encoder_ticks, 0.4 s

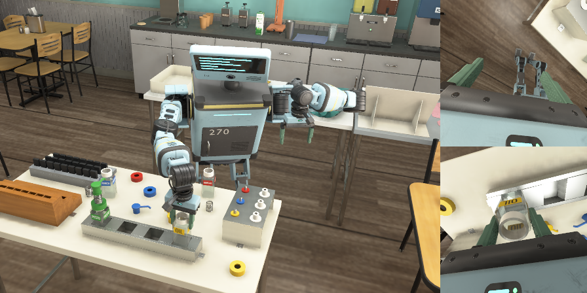R joints 121 14 -102 31 102 -94 41, 678 -254 140, -6 -3 -100, -42 -91 5, 55. L joints 137 62 -82 134 -62 102 -104, 323 249 252, 0 0 -100, -1 -100 0, 110. Torso joints 425. Base. Camera 1756 -285 1049, -86 13 -49, 13 99 3
3429,2207,883,2397,3205,979,2512,55,3612,2752,1114,3574,1342,3207,860,110,425,0,0,2048

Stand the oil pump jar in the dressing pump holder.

3436,2291,860,2568,3216,1062,2594,52,3614,2753,1116,3574,1344,3209,860,110,424,0,0,2048
